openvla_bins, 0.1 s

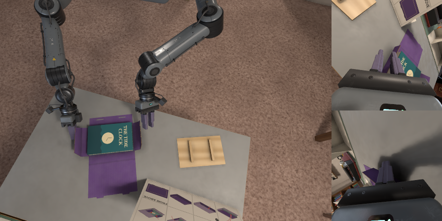R -429 122 861, -1 93 37, -13 -37 92, 0. L -81 66 834, 0 93 37, -74 25 -62, 23. Base. Camera 890, 6 -37 -93

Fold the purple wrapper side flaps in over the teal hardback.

128 128 128 128 128 128 1 129 127 131 128 116 121 54 128 128 128
